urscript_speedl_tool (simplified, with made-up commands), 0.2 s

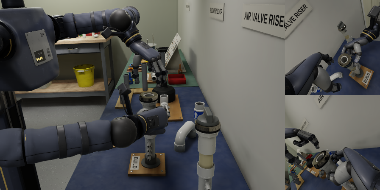R 8 330 731, -16 30 94, 99 -1 17, 34, tips 15 21 124, 23 70 126, 5 70 125, -10 43 56, -22 41 51. L 6 248 796, 0 100 1, -86 -1 51, 70, tips 15 -5 124, 24 -90 125, 6 -89 125, -10 -40 66, -21 -39 60. Base. Camera 540, -2 35 94, 100 5 0

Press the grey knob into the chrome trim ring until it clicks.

right: speedl(in_tool([0.000, 0.000, 0.000, 0.00, 0.00, 0.00]), a=5)
right: rq_move(203)
right: set_thumb([0.000, 0.000, 0.000])
right: set_index([0.000, 0.000, 0.000])
right: set_middle([0.000, 0.000, 0.000])
right: set_ring([0.000, 0.000, 0.000])
right: set_little([0.000, 0.000, 0.000])
left: speedl(in_tool([-0.192, 0.100, 0.103, 0.01, 0.04, -0.19]), a=5)
left: rq_move(122)
left: set_thumb([-0.002, -0.024, 0.000])
left: set_index([0.000, 0.036, 0.003])
left: set_middle([0.000, 0.030, 0.000])
left: set_ring([0.000, 0.000, 0.000])
left: set_little([0.000, 0.000, 0.000])
set_base([0.000, 0.000, 0.00])
